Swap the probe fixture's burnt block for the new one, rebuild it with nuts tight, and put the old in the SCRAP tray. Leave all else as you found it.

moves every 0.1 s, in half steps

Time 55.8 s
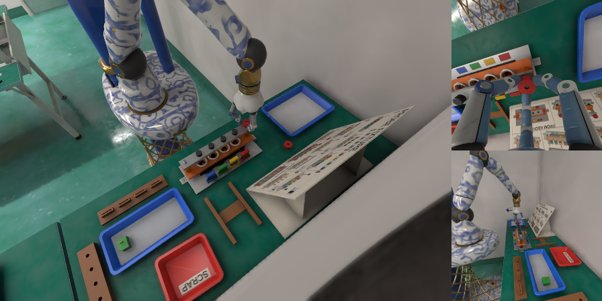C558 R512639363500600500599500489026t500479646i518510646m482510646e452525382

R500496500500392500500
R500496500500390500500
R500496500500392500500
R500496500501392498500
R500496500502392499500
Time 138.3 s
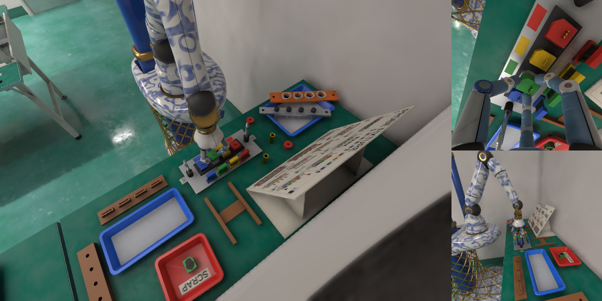C558 R481656343500600500557500418029t500479645i521512646m480512646e465525385

R500508500
R500508500
R500508500
R500510500
R500510500
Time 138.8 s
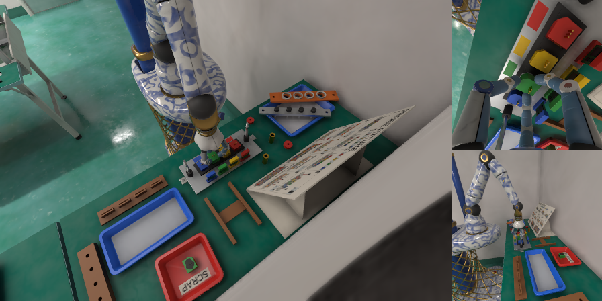C558 R481659343500600500557500418029t500479645i521512646m480512646e466527383

R500508500m515497493
R500508500
R500508500
R500506500t500503499m516496494
hold
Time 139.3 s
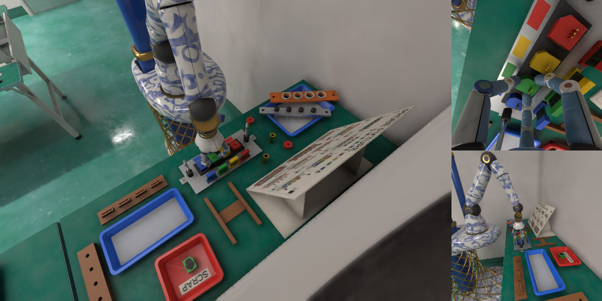C558 R481661343500600500557500418029t500479645i521512646m480512646e467528381

hold
hold
Rt500502499i492498497m508498497
Rt500501500i499500500m501500500
Rt500499500i501500500m499501500
Rt500498500i501501500m499501500
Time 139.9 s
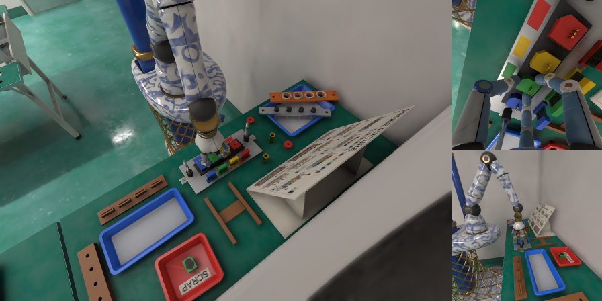C558 R481661343500600500557500418031t500479646i522513646m479512646e467528381

Rt500497500i502501500m498501500
hold
Ri502501500m498501500
hold
Ri502502500
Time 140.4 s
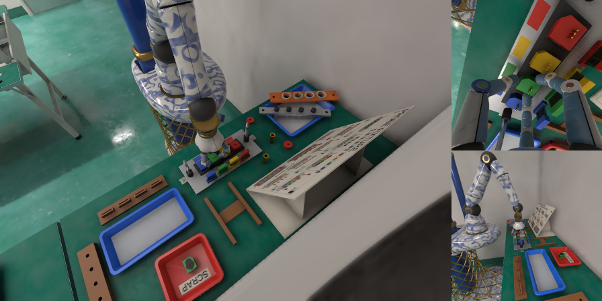C558 R481661343500600500557500418034t500476646i522513646m478513646e467528381

Ri503502500m498502500
hold
Rm497502500
Ri503501501
R500498500m497501501
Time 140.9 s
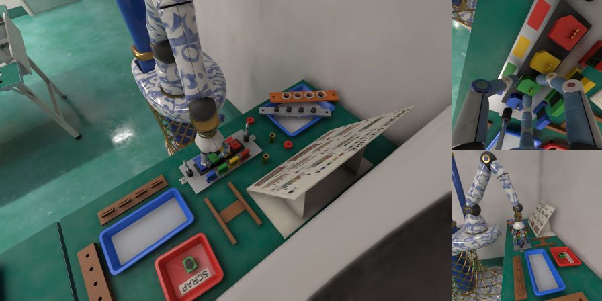C558 R481661343500600500557500418035t500476646i523514645m478514645e467528381

R500492500
R500484500
R500476500t500499500i500500501
R500470500t500498500m500499500
R500470500t500497501i499499500
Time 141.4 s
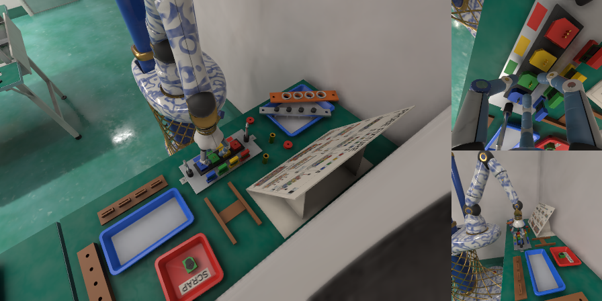C558 R481656343500600500557500418039t500475646i525515647m475515646e465525385

R500474500
R500486500
Rt500499500
hold
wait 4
R498500501
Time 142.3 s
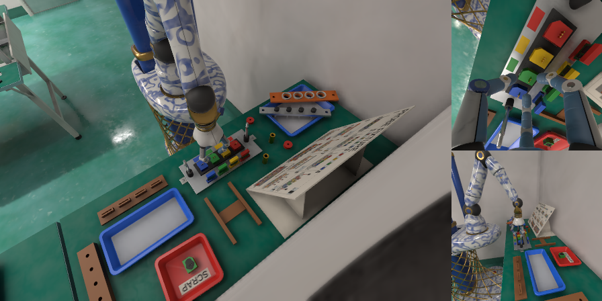C558 R481652343500600500557500418040t500472646i524514646m475514646e464524388

hold
hold
R500478500t500498500i501501500m499501500
R504454501t500492500i506504500m494504500
R514434510500502500500t500487500i511506500m489506500
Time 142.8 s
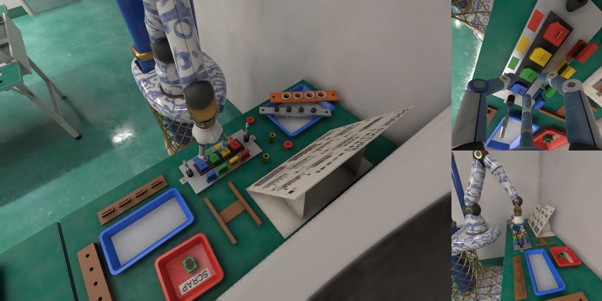C558 R481647343501600500557499418044t500469646i526515646m474515646e462522391

R529424521499506502500t500484500i515508500m486508500
R553432538501510502500t500483500i516509500m484509500
R572450552502512501500t500486500i513508500m487508500
R583470559502516501500m491505500
R586484562502516501500
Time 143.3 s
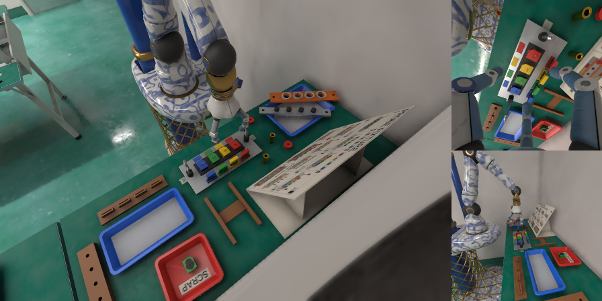C558 R496632354500600500548500412089t500447646i545526647m455526647e458518404

R588494563500516500500i502501500
R588500563501516498500
R587502565501516498500
R587504565501516498500
R590506563501516498500
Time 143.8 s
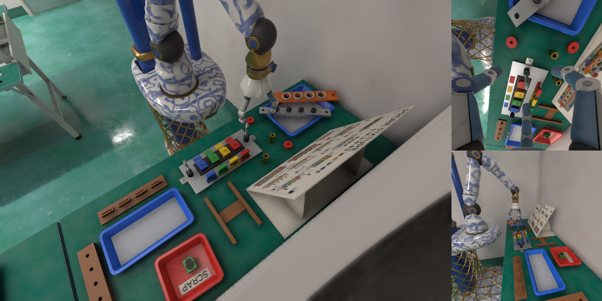C558 R520632371500600499534499406092t500446646i547527647m453527647e466519406

R588506563502518499500
R587506565502518499500
R588506563500516500500
R590506563500516500500
R587506565501516498500
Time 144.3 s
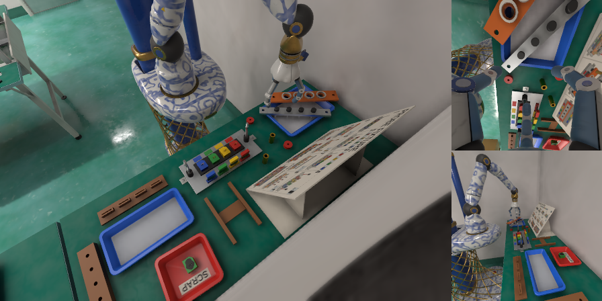C558 R544633388499600500519500402092t500446646i547527647m453527647e481524407

R586510564501516498500
R586514562501516498500
R585526560501516498500
R580536556499514498500
R569552549499512498500
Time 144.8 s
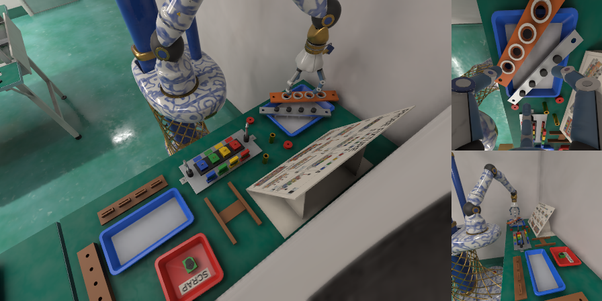C558 R567639405499600500504500400092t500446646i547527647m453527647e498535411

R553564538501510498500
R533560522
R514546508501502496500
R502526501
hold
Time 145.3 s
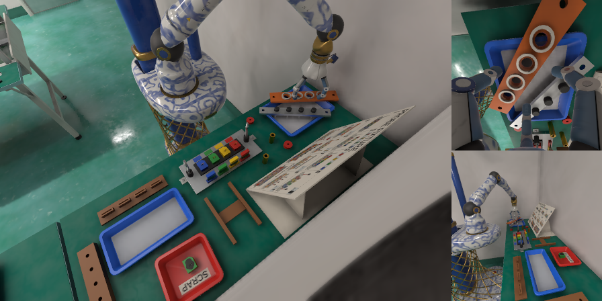C558 R575652411500600500499500400092t500446646i547527647m453527647e508544413

hold
hold
hold
R502510501
R501522502500502500500
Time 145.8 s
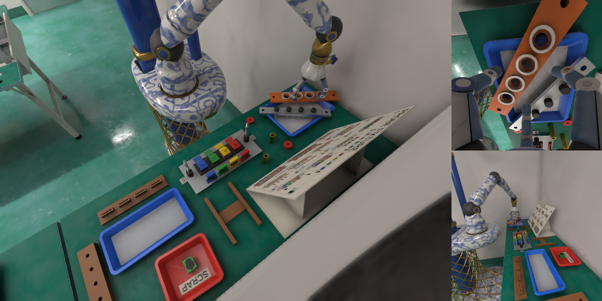C558 R576653411500600500499500400092t500446646i547527647m453527647e509544413

R502528501
R500528500
R500526500
R500522500
R500512500
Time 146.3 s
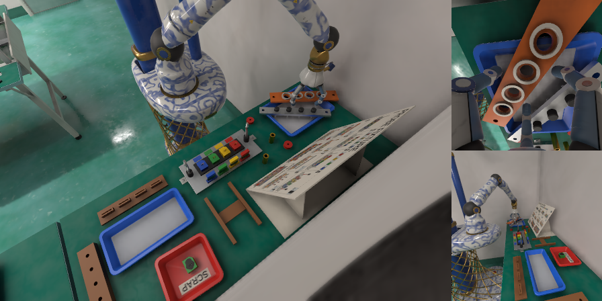C558 R576660411500600500498500400092t500446646i547527647m453527647e512547413

hold
hold
Rt500503500i498499500m503499500
Rt500509500i493496500m507496500
Rt500512500i490494500m511494500
Rt500512500i490494500m510494500
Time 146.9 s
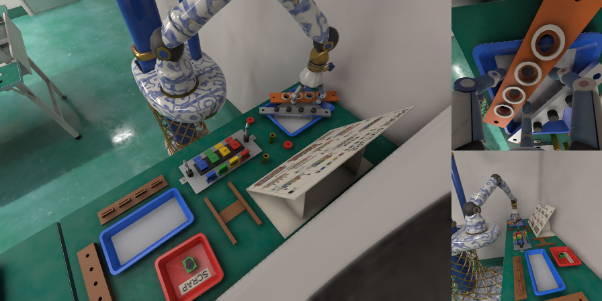C558 R576660411500600500498500400076t500454647i540523647m460523647e512548413

Rt500500499i497498500m503498500
Rt500505499i494496499m505496499
Rt500512498i488491497m512491497
Rt500517497i483489495m517488495
Rt500517497i487489496m514489496
Rt500522495i488487496m513487496
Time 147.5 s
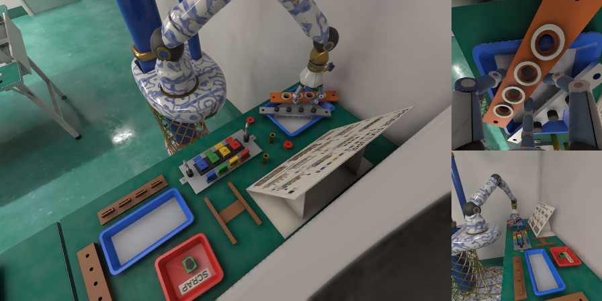C558 R576660411500600500498500400062t500454646i529521645m471521645e512548413

Ri493487497m508486497
Rt500520496i494486497m506486497
hold
Ri495485497m505484497
R500490500
R500480500
R498474501i496485498m504485497
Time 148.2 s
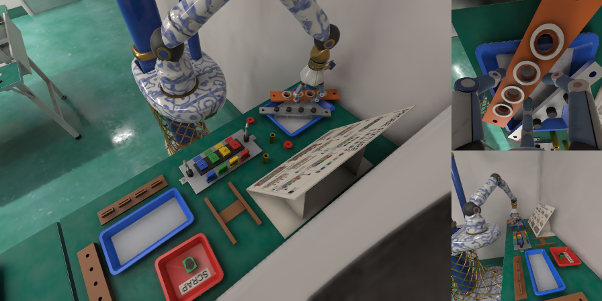C558 R576658411500600500498500400062t500453647i529520645m471520645e511547413

R498474501i488490496m513490496
R500482500
hold
Ri490488496m508488496
hold
R500494500i491489496m508489496
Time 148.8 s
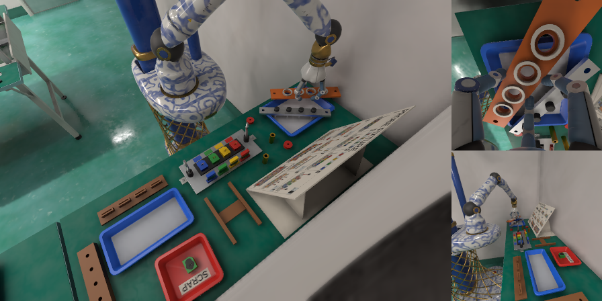C558 R576655411500600500498500400058t500454647i525521645m475521645e510545413

R500476500
R497454497
R484432489500496500500
R471420477500494500500
R449426460502490501500
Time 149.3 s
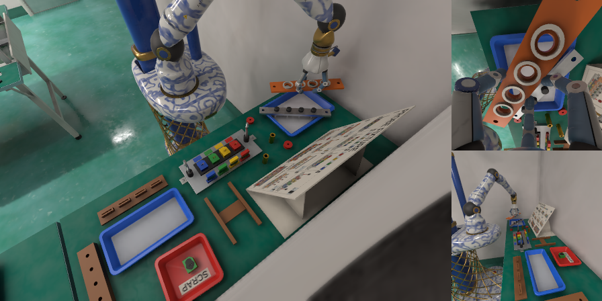C558 R573641408501600500500500400057t500454647i525521645m476521645e502538413

R432444447501486502500
R422462438501484502500
R417474434503482503500
R414484431503482503500
R414492431501482502500
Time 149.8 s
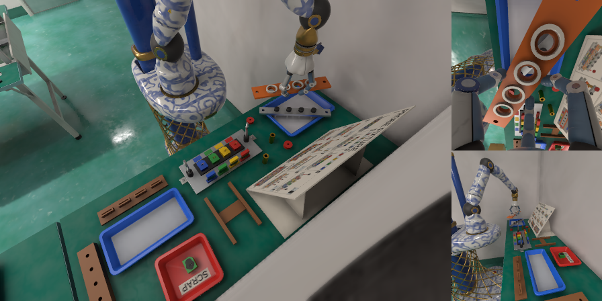C558 R552632392500600502515502401057t500454647i525521645m476521645e485526407

R414496431501482502500
R412496431501482502500
R414496431499484502500
R415496434500484500500
R415496434500482500500
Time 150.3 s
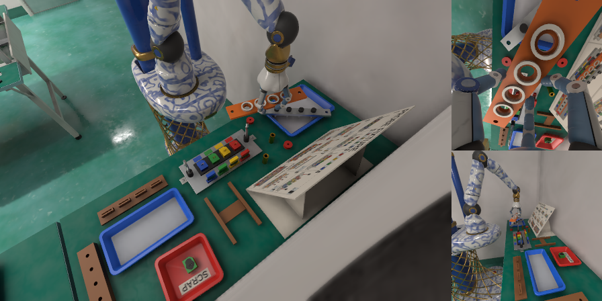C558 R528631374499600502531502405057t500454647i525521645m476521645e471521404

R414496431499482502500
R414496431499482502500
R415496434499482502500
R415496434499484502500
R416498432499484502500
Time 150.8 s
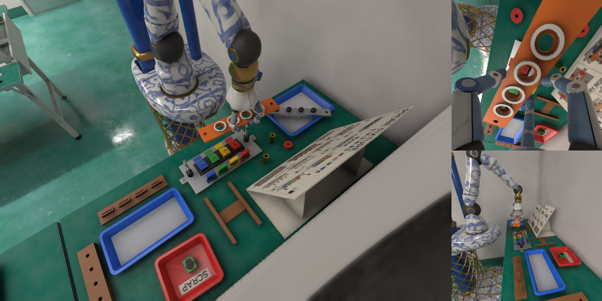C558 R505630356499600502547502412057t500454647i525521645m476521645e461519403

R419506435499484502500
R427514442499484502500
R449524460499490502500
R473528478500496500500
R490518493500498500500
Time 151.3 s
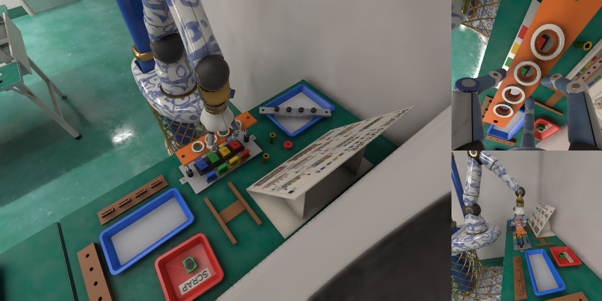C558 R488635343499600502556503417057t500454647i525521644m476521645e460520397

hold
hold
hold
R500500500
R500504500498500501500
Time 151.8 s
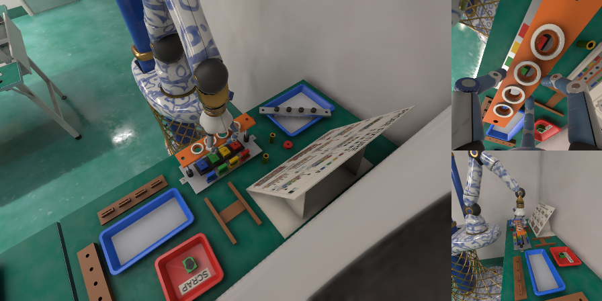C558 R488636343498600502557502418057t500454647i525521644m476521645e460520396

R500508500496500501500
R502508501
R500508500
R500510500
R500510500
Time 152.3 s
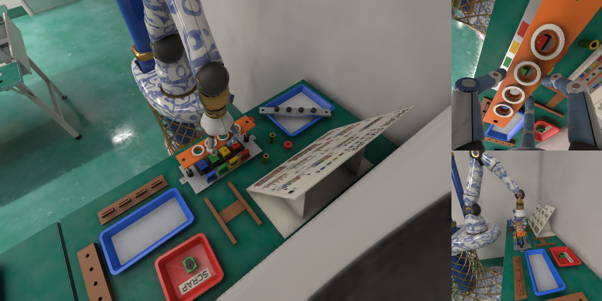C558 R488639343498600500557501418057t500454647i525521644m476521645e461521395

R500510500
R498510499
R500508500
R500508500
R500508500
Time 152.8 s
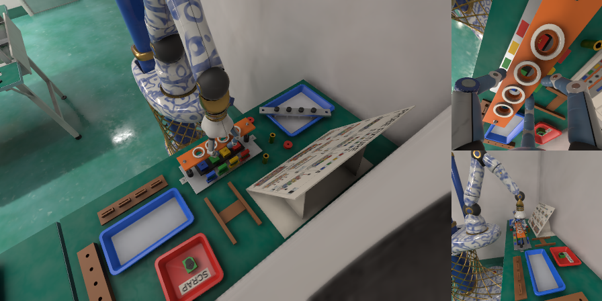C558 R488642343498600500557501418057t500454647i525521644m476521645e463521394

R500506500
R500504500
R502502501
R499502502i493488496m507488496
R499502502
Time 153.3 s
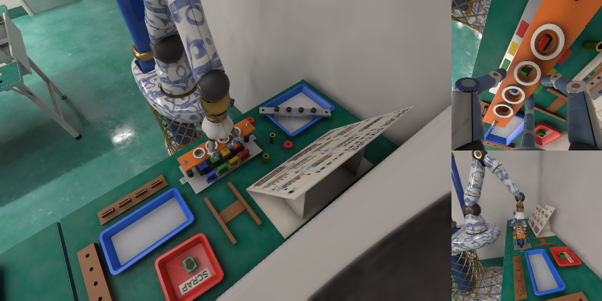C558 R488643343498600500557501418057t500454647i525521644m476521645e463522393

R498502499
R498502499
R498502499
R501502498
R501504498
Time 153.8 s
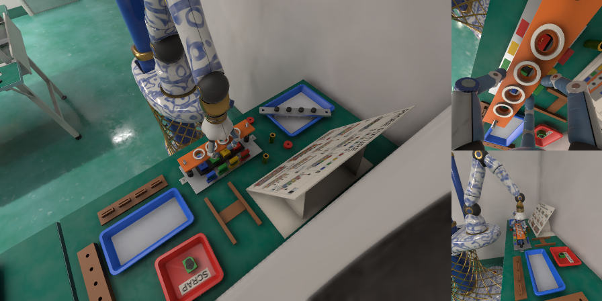C558 R488644343498600500557501418057t500454647i525521644m476521645e463522392

R500504500
R499502502
Ri492489497
hold
hold
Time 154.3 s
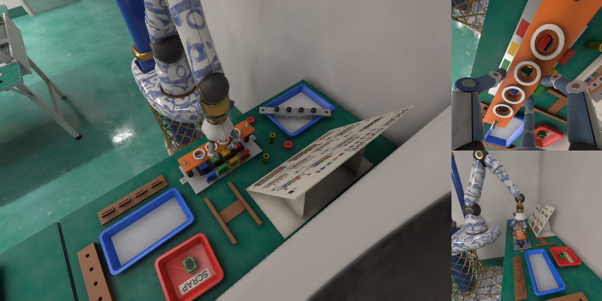C558 R488645343498600500557501418057t500454647i525521645m476521644e464522392

R500512500
R500528500
R500536500
R500538500
R499536502
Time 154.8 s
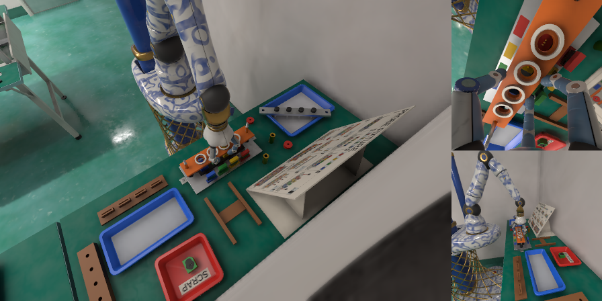C558 R488653343498600500557501418057t500454647i524521645m476521644e467525387

R499530502
R500522500
R500514500
R500506500
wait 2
Rt500510498i496494498m504494498
R500500500t500501500i500500501m501500500
R500498500t500499500i501500500m499500500
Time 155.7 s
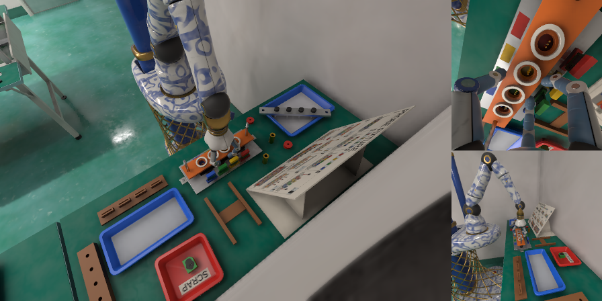C558 R488658343498600500557501418058t500453647i524521645m476521645e469528383

R500494500t500499500i502500500m498500500
R500482500t500498500i502500500m498500500
R504468501t500498500i503501500m497501500
R521458500t500492500i514505501m486505501
R544456498t500491500i518506502m482506502
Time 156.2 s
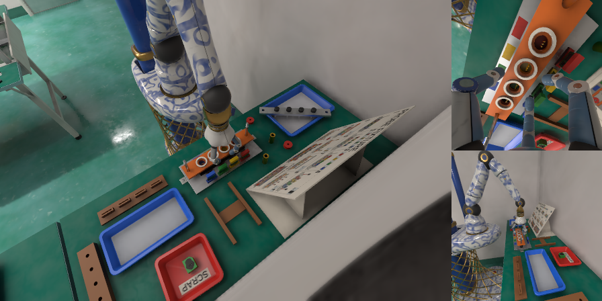C558 R490652343498600500557501418068t500449647i529523645m471523645e467525387

R570466495t500494500i516504501m484504501
R587476496501500498500t500499500
R595482494t500503500i504500500m495500500
R595484494i502500500
R591486495
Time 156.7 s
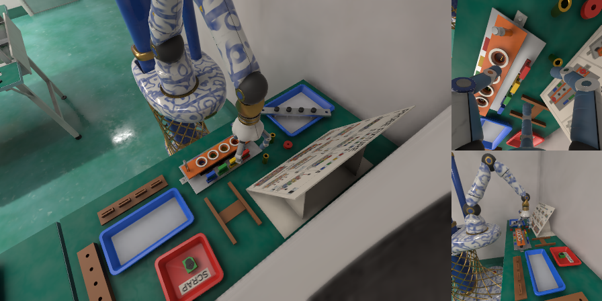C558 R513645341498600500557501418091t500445647i545527647m454527646e475528388

R582486497499502496500i501500500
R563488497
R540492497501500498500
R521496500
R506498500
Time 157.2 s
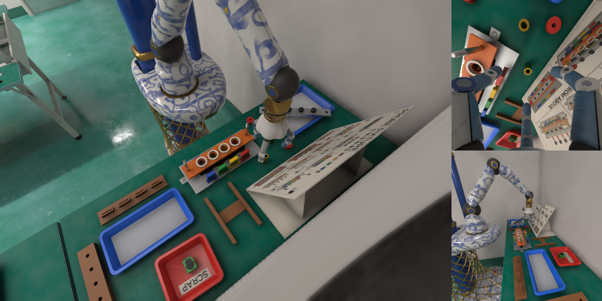C558 R528642340500600500556501417091t500446647i546527647m454527646e482531386

hold
hold
R501514498t500502500i498498500m503499500
R501530498t500508500i493496500m507496500
R498538499t500511500i490494500m511494500
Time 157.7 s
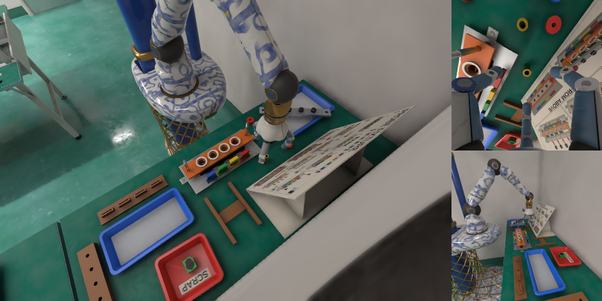C558 R528645340500600500556500417086t500448647i544525647m456525646e483532385

R498538499t500512500i490494500m510494500e519514493
R500538500t500512500i490494500m510494500
R502538501t500512500i490494500m510494500
R500538500t500513500i489494500m510494500
R498538501t500503499i497498499m503498499
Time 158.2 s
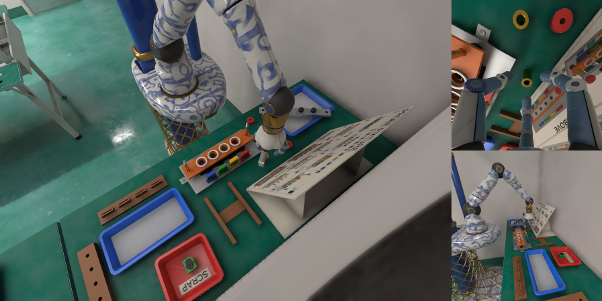C558 R528656340500600500556500417049t500468647i529516647m472517647e488537382

R499536502t500508497i490495497m509495497
R500530500t500503500i497498500m503498500
R500518500t500505499i495497499m505497499
Rt500498501i501501501m498501501
Rt500502500i497498500m502499500
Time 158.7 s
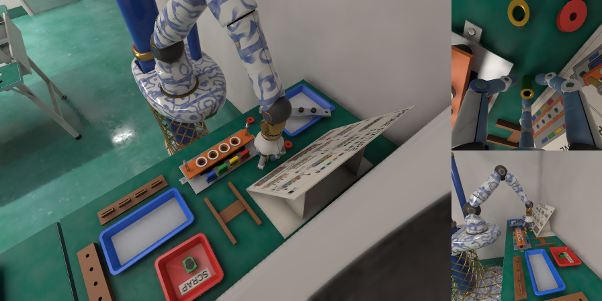C558 R528662340500600500556500417036t500474646i522513645m478513645e490540380

Rt500507498i490495497m509495497
Rt500503501i499499501m502499501
Rt500506501i496498501m505497501
Rt500506502i497498502m504498502
Rt500503499i495497499m504498499
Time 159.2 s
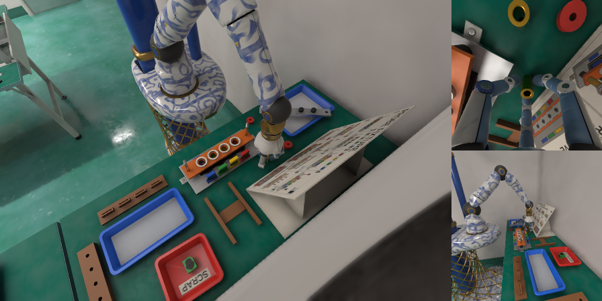C558 R528662340500600500556500417023t500481647i517510646m483510646e490540380

Rt500501500i499500500m501500500
Rt500504500i497498500m503498500
Rt500503499i497498499m502498499
Rt500506498i493496497m506496497
R500496500i493496496m506497497
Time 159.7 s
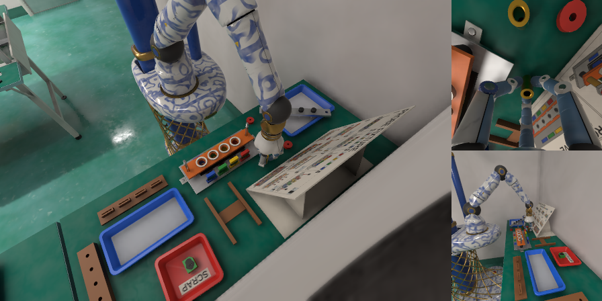C558 R528662340500600500556500417016t500484646i514508646m486508645e490540380

R498480499t500505498
R496462499
R480442496
R462428493t500505498i493496497m506497497
R443428490t500506497i492495496m508496496
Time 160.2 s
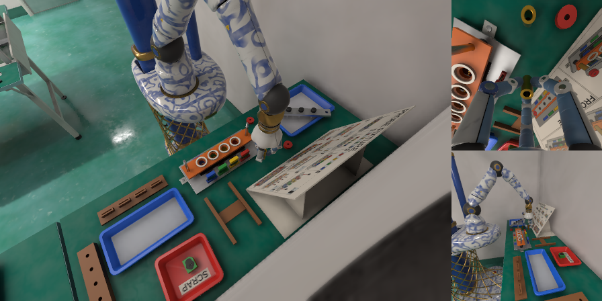C558 R524650339500600500556500417015t500485646i513508646m486508645e483533384

R427438485t500507497i491494496m509496496
R416450482i491494495m509495496
R409458482
R406466481
R404472481
